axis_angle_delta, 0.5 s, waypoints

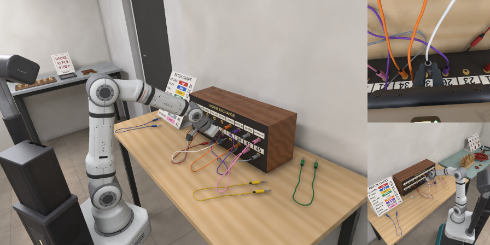R 510 -295 91, 50 -27 -82, 48 88 0, 12. Base. Camera -424 -698 682, 77 48 -43, 48 -87 -11

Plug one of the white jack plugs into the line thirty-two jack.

position: -0.6 -1.3 -0.8; gripper: 0.0
base: 0.0 0.0 0.0
